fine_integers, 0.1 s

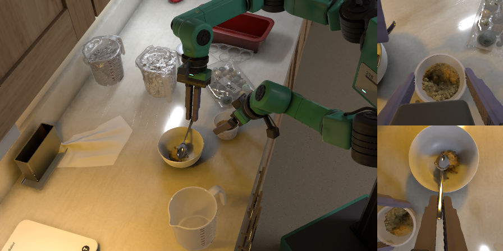R 494 -305 87, 25 25 -94, 62 -79 -5, 8. L 405 -273 44, 23 -55 -80, -93 -38 0, 71. Camera 812 473 990, -24 -62 -75, -90 44 -7
49421,-30527,8715,-27834,-9481,-4780,754,40526,-27337,4367,22293,-15008,7421,7051

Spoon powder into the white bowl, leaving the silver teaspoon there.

49363,-30551,8313,-27870,-10016,-5148,46,40525,-27328,4379,22295,-15004,7427,6886
